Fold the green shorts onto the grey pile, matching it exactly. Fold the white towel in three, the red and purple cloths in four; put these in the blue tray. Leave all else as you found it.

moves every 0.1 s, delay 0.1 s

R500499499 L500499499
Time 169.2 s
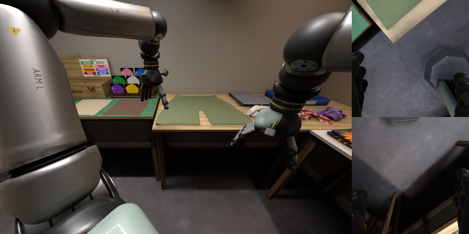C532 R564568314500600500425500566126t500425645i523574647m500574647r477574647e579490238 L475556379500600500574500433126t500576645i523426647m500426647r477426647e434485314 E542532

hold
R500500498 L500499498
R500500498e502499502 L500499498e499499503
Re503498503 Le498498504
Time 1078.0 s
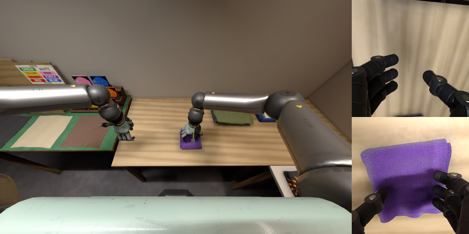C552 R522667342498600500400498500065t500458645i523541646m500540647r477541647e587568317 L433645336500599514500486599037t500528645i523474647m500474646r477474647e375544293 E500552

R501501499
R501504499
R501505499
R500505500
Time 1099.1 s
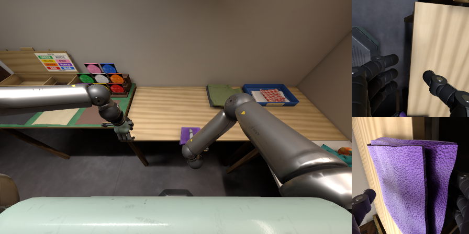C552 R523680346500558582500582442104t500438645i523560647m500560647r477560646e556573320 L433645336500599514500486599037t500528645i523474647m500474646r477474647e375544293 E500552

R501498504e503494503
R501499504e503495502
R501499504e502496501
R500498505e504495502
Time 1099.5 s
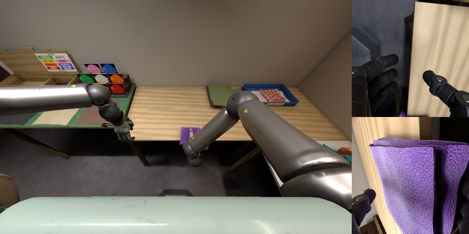C552 R523680348501558582500582442104t500438645i523560647m500560647r477560646e558572321 L433645336500599514500486599037t500528645i523474647m500474646r477474647e375544293 E500552

R500499504e502496501
R501499502e500496502
Re500497502
hold
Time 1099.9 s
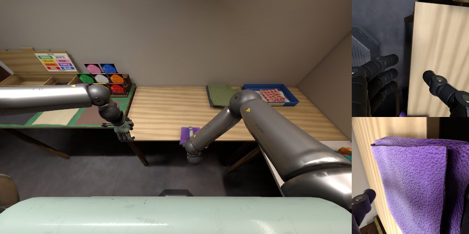C552 R523679350500558582500582442104t500438645i523560647m500560647r477560646e559571321 L433645336500599514500486599037t500528645i523474647m500474646r477474647e375544293 E500552

hold
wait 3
R500499499
hold
hold
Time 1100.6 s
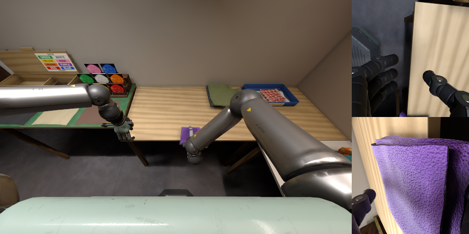C552 R523679350500558582500582442104t500438645i523560647m500560647r477560646e560571321 L433645336500599514500486599037t500528645i523474647m500474646r477474647e375544293 E500552

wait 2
R501498498
R501497497
R501495496501500501500
R501495496
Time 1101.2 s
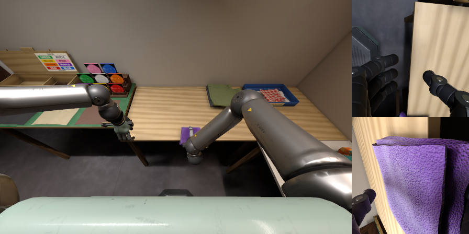C552 R523678349500557582500582443104t500438645i523560647m500560647r477560646e561571321 L433645336500599514500486599037t500528645i523474647m500474646r477474647e375544293 E500552

R501496497
hold
hold
Rt500502500m500501500r500499500
R501498498t500505500i500497500m500497500r500496500
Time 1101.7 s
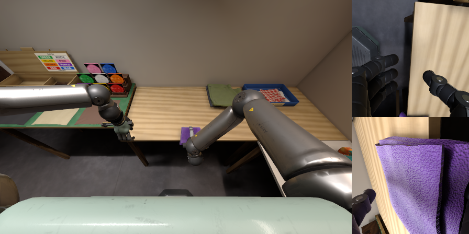C552 R523677348500557582499582443104t500438645i523560647m500560647r477560646e562571321 L433645336500599514500486599037t500528645i523474647m500474646r477474647e375544293 E500552

R501496496t500508500i500494499m500493499r500492500
R501495495500499500500t500511500i500491499m500490499r500490500
R500495495t500509500i500489500m500489500r500489500
R500495496500500500500t500507500i500489500m500494500r500494500
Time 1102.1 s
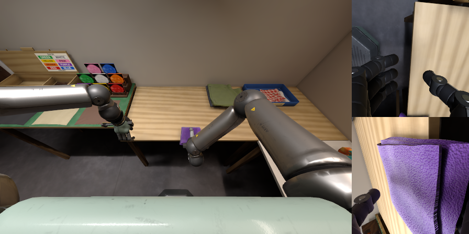C552 R523676347499557582500582443085t500448645i523551646m500551646r477550646e563571321 L433645336500599514500486599037t500528645i523474647m500474646r477474647e375544293 E500552

R501495495t500505500i500494500m500494500r500494500
R501496494t500506500i500495500m500495500r500496500
R501496494t500501500r500495500
R501496494t500503500i500494500m500494500r500494500
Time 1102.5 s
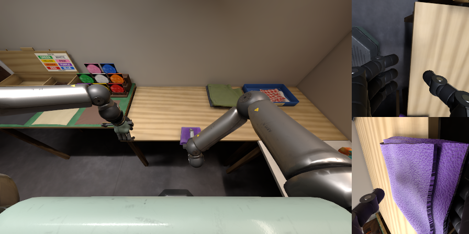C552 R523674345500557582500582443075t500453645i523545646m500545646r477545646e567572320 L433645336500599514500486599037t500528645i523474647m500474646r477474647e375544293 E500552

R500496494500500500500t500503500i500494500m500495500r500494500
R500496495t500505500i500494500m500494500r500494500
R501496496t500501500i500502500m500502500r500502500
R501495496
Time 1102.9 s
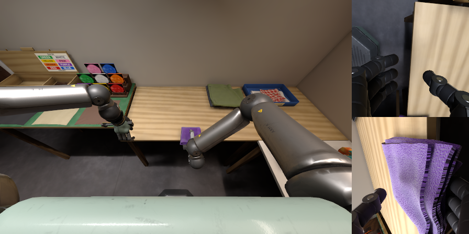C552 R523673343500557582500582443067t500455645i523539646m500540646r477539646e570574319 L433645336500599514500486599037t500528645i523474647m500474646r477474647e375544293 E500552

R501495496
R501495497
R500495498
R500495498
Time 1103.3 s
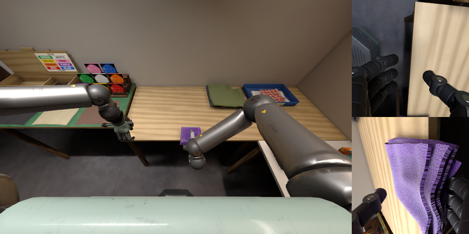C552 R523671343500557582500582443071t500455645i523543646m500543646r477543646e573575319 L433645336500599514500486599037t500528645i523474647m500474646r477474647e375544293 E500552

R500495497
R501496498
hold
R500499499
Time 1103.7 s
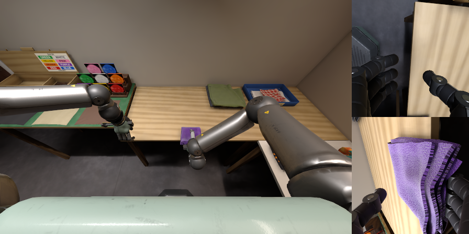C552 R523670342500557582500582443071t500455645i523543646m500543646r477543646e574575318 L433645336500599514500486599037t500528645i523474647m500474646r477474647e375544293 E500552

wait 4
R501500498t500504500i500496500m500496500r500496500
R501501497t500505500i500495500m500495500r500495500
R500502496t500505500i500495500m500495500r500495500
Rt500505500i500495500m500495500r500495500
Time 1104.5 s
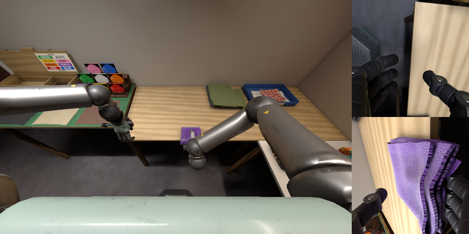C552 R523670342500557582500582443065t500458645i523540646m500540646r477540646e574576318 L433645336500599514500486599037t500528645i523474647m500474646r477474647e375544293 E500552

R500501497t500505500i500495500m500495500r500495500
R501501497t500505500i500495500m500495500r500495500
R501502497t500505500i500495500m500495500r500495500
R501501497t500505500i500495500m500495500r500495500
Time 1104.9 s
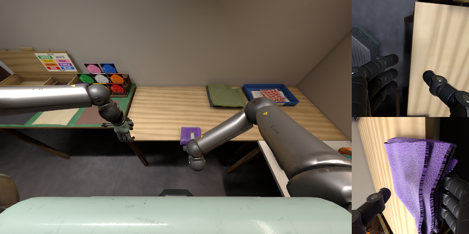C552 R523671341500557582500582443055t500463645i523535646m500535646r477535646e574577318 L433645336500599514500486599037t500528645i523474647m500474646r477474647e375544293 E500552

R500501497t500505500i500495500m500495500r500495500
R501501497t500505500i500495500m500495500r500495500
R501502497t500505500i500495500m500495500r500495500
R501502497t500505500i500495500m500495500r500495500
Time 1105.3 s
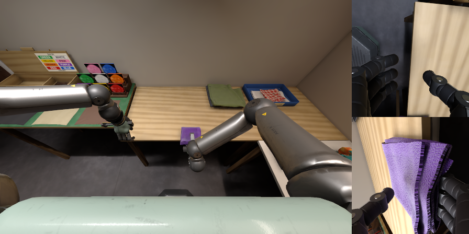C552 R523672340500557582500582443044t500468645i523529647m500529646r477529646e573578318 L433645336500599514500486599037t500528645i523474647m500474646r477474647e375544293 E500552

R500501497t500505500i500495500m500495500r500495500
R500501497t500505500i500495500m500496500r500495500
R501502497t500505500i500495500m500496500r500495500
R501502497t500505500i500495500m500496500r500495500
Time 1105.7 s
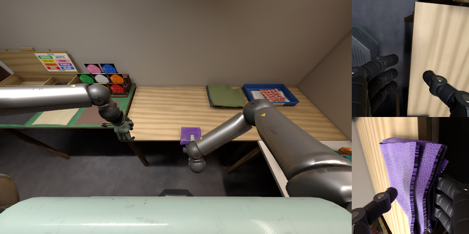C552 R523673339500557582500582443033t500473645i523524647m500524646r477524646e573578317 L433645336500599514500486599037t500528645i523474647m500474646r477474647e375544293 E500552

R500501497t500505500i500495500m500496500r500495500
R500501497t500505500i500495500m500496500r500495500
R501501497t500505500i500495500m500496500r500495500
R501501497t500505500i500495500m500496500r500495500
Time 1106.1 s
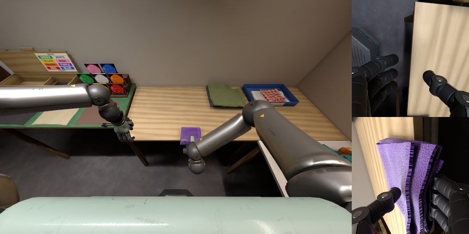C552 R523674338500557582500582443024t500478645i523518647m500519646r477518647e573579317 L433645336500599514500486599037t500528645i523474647m500474646r477474647e375544293 E500552

R500501497t500505500i500495500m500496500r500495500
R500501497t500505500i500495500m500496500r500495500
Rt500505500i500495500m500496500r500495500
R501500499t500506500m500495500
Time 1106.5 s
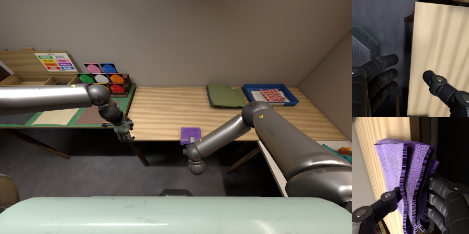C552 R523675338500557582500582443015t500483645i523513647m500515646r477513647e572580317 L433645336500599514500486599037t500528645i523474647m500474646r477474647e375544293 E500552

Rm500495500
Rt500506498i500497499m500498499r500497499
Rt500515493i500492497m500493497r500492497
Rt500521490i500489496m500489496r500489496
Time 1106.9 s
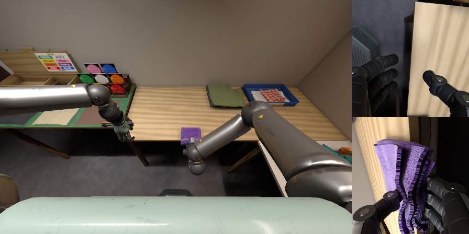C552 R523675338500557582500582443010t500485646i523510647m500513647r477510647e572580317 L433645336500599514500486599037t500528645i523474647m500474646r477474647e375544293 E500552

Rt500517492i500492497m500491497r500492497
Rt500514493i500495498r500495498
Rt500512495i500497499m500492498r500497499
Rt500511495i500498499m500493498
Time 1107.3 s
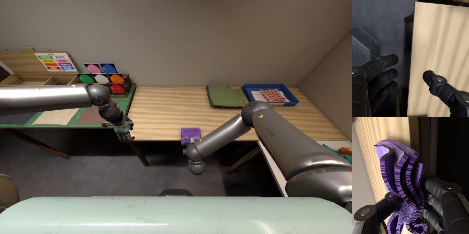C552 R523675338500557582500582443008t500488645i523506645m500513646r477506645e572580317 L433645336500599514500486599037t500528645i523474647m500474646r477474647e375544293 E500552

Rt500510496m500494498r500498499
Rt500509496
Rt500508497i500498500r500498500
Rm500494499r500498500
R500496499499500500500
R500492500498500500500t500508497i500498499
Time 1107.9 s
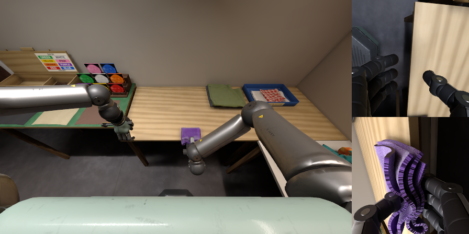C552 R523675338500558582500582442009t500487645i523506646m500514647r477506646e573580317 L433645336500599514500486599037t500528645i523474647m500474646r477474647e375544293 E500552

R501489502498500500500t500507497m500495498r500499499
R501489502497501500500t500506498i500499500m500495499
R500489502497501500500t500505498m500496499
R500489501497500500500i500499500
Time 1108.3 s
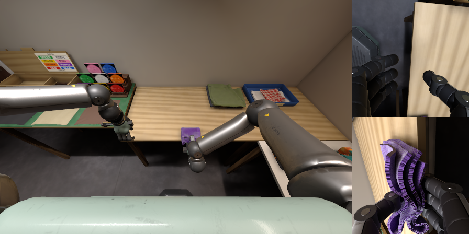C552 R523671339500561579500579439009t500487645i523506646m500514647r477507646e579579316 L433645336500599514500486599037t500528645i523474647m500474646r477474647e375544293 E500552

R500488501498500500500i500499500
R500488502498500500500r500499500
R501489501497500500500t500504498m500496499
R500487502497500500500i500500499
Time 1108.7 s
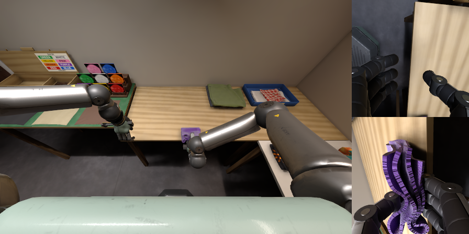C552 R523667340500564577500577436009t500487645i523507646m500514647r477507646e584578315 L433645336500599514500486599037t500528645i523474647m500474646r477474647e375544293 E500552

R501487502497500500500r500499500
R501487502497500500500
R500486502497500500500i500499500e507501497
R501486502497500500500t500506498i500498500m500495499
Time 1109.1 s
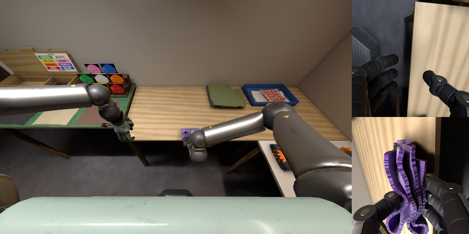C552 R524661341500568573500573432010t500487645i523508646m500514647r477507646e589579312 L433645336500599514500486599037t500528645i523474647m500474646r477474647e375544293 E500552

R501486502498500500500m500495498r500498499
R501486502498500500500
R501486503497501500500
R501486503497501500500r500499499
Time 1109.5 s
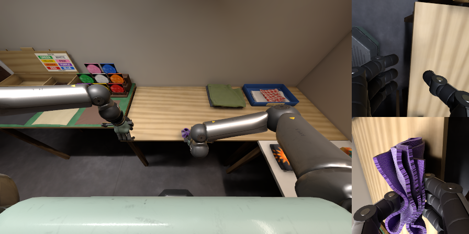C552 R524656343500571571500571429009t500487645i523507646m500514647r477507646e591579312 L433645336500599514500486599037t500528645i523474647m500474646r477474647e375544293 E500552

R500487502497500500500t500505498e499484507
R501486503497500500500m500496499r500499500e498475510
R501489502e498481507
Re499492503
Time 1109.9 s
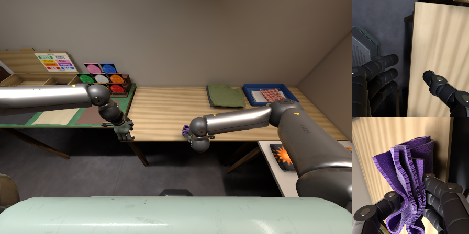C552 R524650345500574567500567426009t500487645i523507647m500514647r477507646e590572315 L433645336500599514500486599037t500528645i523474647m500474646r477474647e375544293 E500552

hold
hold
Ri500499499
Rt500504499
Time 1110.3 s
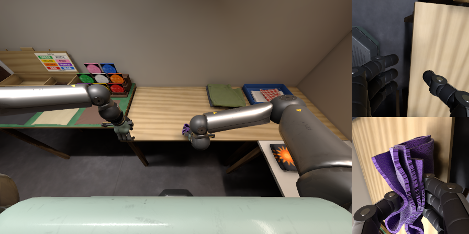C552 R524650345501574567500567426010t500487645i523507647m500514647r477507647e590571315 L433645336500599514500486599037t500528645i523474647m500474646r477474647e375544293 E500552

hold
hold
hold
Ri500499500
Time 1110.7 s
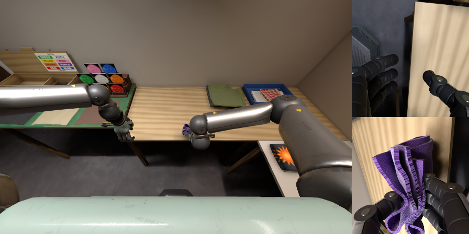C552 R524650345501574567500567426010t500487645i523508646m500514647r477507647e590571315 L433645336500599514500486599037t500528645i523474647m500474646r477474647e375544293 E500552

Rr500499500
hold
Rt500503499
Rm500496499
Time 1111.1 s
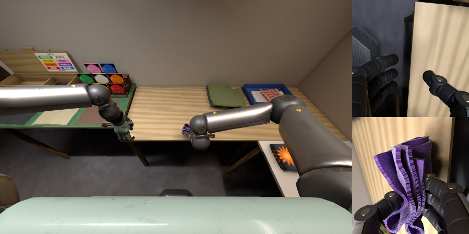C552 R524650345501574567500567426010t500487645i523508647m500514647r477507647e590571315 L433645336500599514500486599037t500528645i523474647m500474646r477474647e375544293 E500552

hold
Rr500500499
Rt500502499
Ri500499500
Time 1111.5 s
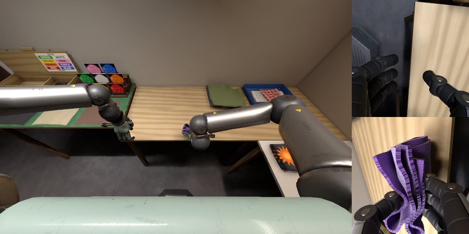C552 R524650345501574567500567426010t500487646i523508647m500514648r477508647e590571315 L433645336500599514500486599037t500528645i523474647m500474646r477474647e375544293 E500552

hold
Rt500504499r500499500
Ri500498499
Rt500505498
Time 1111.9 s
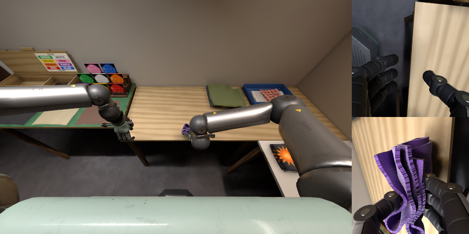C552 R524650345501574567500567426010t500486646i523508647m500514648r477508647e590571315 L433645336500599514500486599037t500528645i523474647m500474646r477474647e375544293 E500552

Rt500504498
Rt500503499
Ri500499500
hold
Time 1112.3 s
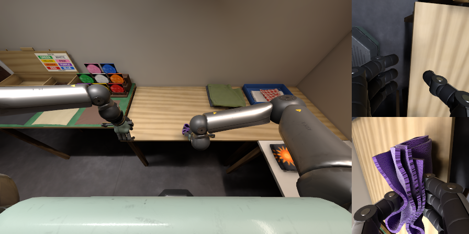C552 R524650345501574567500567426010t500487645i523508647m500514648r477508647e590571315 L433645336500599514500486599037t500528645i523474647m500474646r477474647e375544293 E500552

hold
hold
hold
hold
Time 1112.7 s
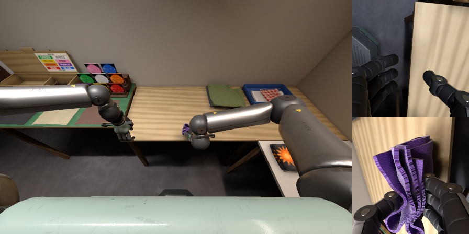C552 R524650345501574567500567426010t500486646i523508647m500514648r477508647e590571315 L433645336500599514500486599037t500528645i523474647m500474646r477474647e375544293 E500552

Rt500503499
hold
hold
hold
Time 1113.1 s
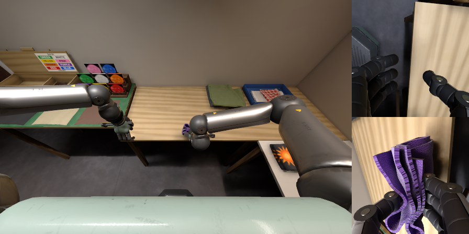C552 R524650345501574567500567426010t500486646i523508647m500514648r477508647e590571315 L433645336500599514500486599037t500528645i523474647m500474646r477474647e375544293 E500552

hold
Rm500497499
hold
hold
R508492499499503502500e510488500
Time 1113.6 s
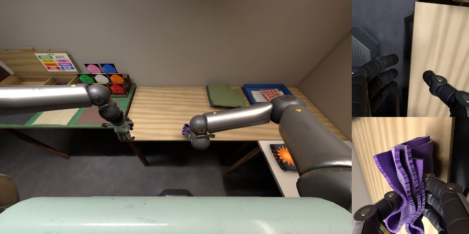C552 R524650345501574567500567426010t500486646i523508647m500514648r477508647e590571315 L433645336500599514500486599037t500528645i523474647m500474646r477474647e375544293 E500552

R517486500498505505500e518475497
R521484500498506506500e523470496
R521485500497507506500e523472495
R520483501497507506500e522472492
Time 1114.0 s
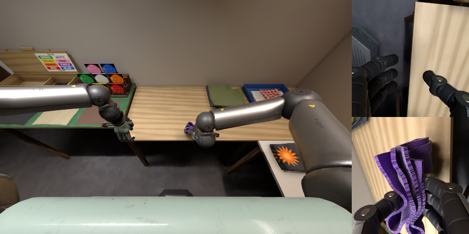C552 R531645345501576565490565424010t500486646i523508647m500514648r477508647e598560313 L433645336500599514500486599037t500528645i523474647m500474646r477474647e375544293 E500552

R520484501498507506500e523474490
R520485501498506505500e525481487
R521485500497507505500e525486485
R519489500497509503500e512489493
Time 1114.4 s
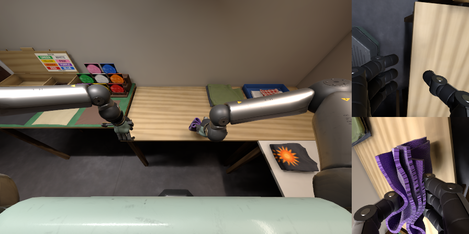C552 R540639346501578562477561424010t500486646i523508647m500514648r477508647e608551308 L433645336500599514500486599037t500528645i523474647m500474646r477474647e375544293 E500552

R518492501498510500500e498486502
R517494501498511498500e489482507
R517495500498511498500e488479507
R518494500498511498500e488477506
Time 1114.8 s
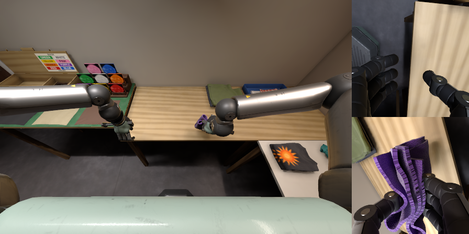C552 R548636346509581558465558426010t500486646i523508647m500514648r477508647e606544309 L433645336500599514500486599037t500528645i523474647m500474646r477474647e375544293 E500552

R519495500498511498500e487476505
R518494500498511499500e489477503
R518494500498511499500e489478502
R518494500498512498500e490479502
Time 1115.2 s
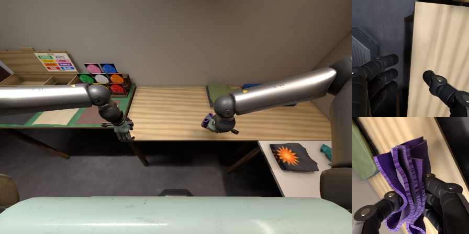C552 R556634347520582554455556431010t500486646i523508647m500514648r477508647e601533311 L433645336500599514500486599037t500528645i523474647m500474646r477474647e375544293 E500552

R518495500498511498500e488483502
R518495501498511498500e492482500
R518494501498511499500e494486499
R518494500498511499500e494489499
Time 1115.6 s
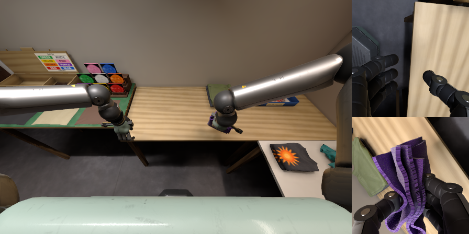C552 R564632347530583547445556437010t500486646i523508647m500514648r477508647e598526310 L433645336500599514500486599037t500528645i523474647m500474646r477474647e375544293 E500552

R518494500498511498500e494486499
R518494500497511498500e495490499
R517494501497511498500e499495499
R518495501498512499500e502499499
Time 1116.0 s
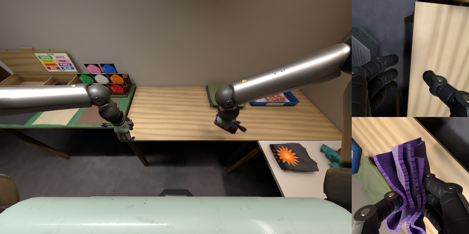C552 R571630347539584538437555445010t500486646i523508647m500514648r477508647e597522310 L433645336500599514500486599037t500528645i523474647m500474646r477474647e375544293 E500552

R519495500499511499500e503500498
R522497499499510499500e508500496
R524499499499510500500e510502495
R524499500500510501500
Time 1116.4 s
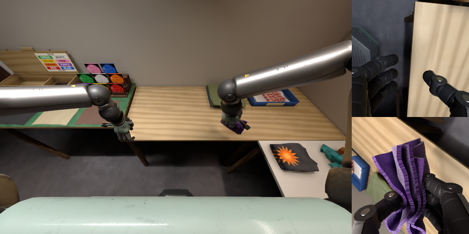C552 R580628348546584529430554454010t500486646i523508647m500514648r477508647e600521308 L433645336500599514500486599037t500528645i523474647m500474646r477474647e375544293 E500552

R524499500500510501500
R525499499500509500500
R525499499500509500500
R524499499500510501500
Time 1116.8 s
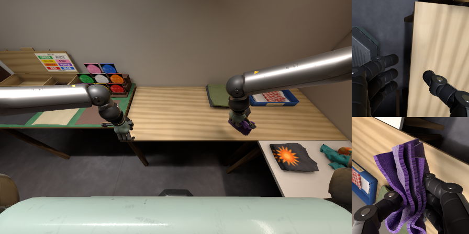C552 R591628348549584522423554465010t500486646i523508647m500514648r477508647e606523304 L433645336500599514500486599037t500528645i523474647m500474646r477474647e375544293 E500552

R524499499500510501500
R524499499500509501500
R524499499500509501500
R525499500500510501500e506500495
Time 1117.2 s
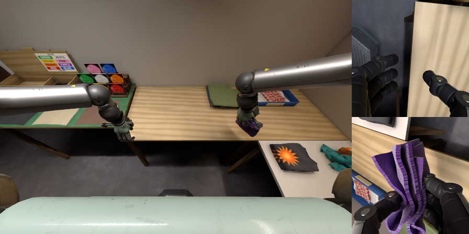C552 R601628348550585515418552476010t500486646i523508647m500514648r477508647e611524301 L433645336500599514500486599037t500528645i523474647m500474646r477474647e375544293 E500552

R525499500500510500500e505501496
R524498500500509500500e506503496
R524499499500509501500
R524499499500510501500
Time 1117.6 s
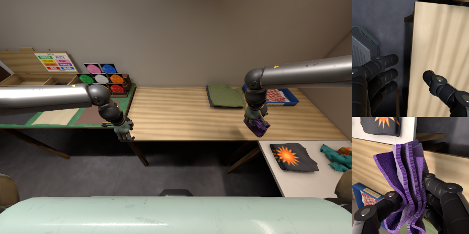C552 R612628348551586507415551488010t500486646i523508647m500514648r477508647e615525298 L433645336500599514500486599037t500528645i523474647m500474646r477474647e375544293 E500552

R522499498500509500500
R514499499500505500500
hold
hold
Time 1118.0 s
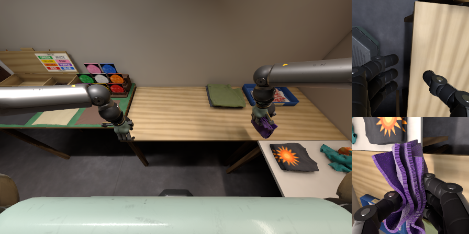C552 R620629348550587502414550497010t500486646i523508647m500514648r477508647e617526297 L433645336500599514500486599037t500528645i523474647m500474646r477474647e374544293 E500552

hold
hold
hold
R499499499
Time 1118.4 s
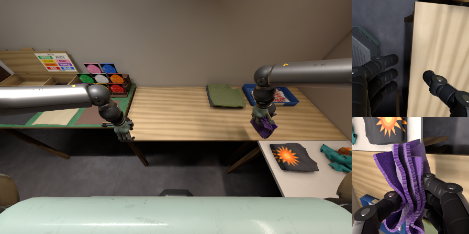C552 R620628348550586502414550497010t500486646i523508647m500514648r477508647e617526297 L433645336500599514500486599037t500528645i523474647m500474646r477474647e375544293 E500552

hold
hold
hold
hold
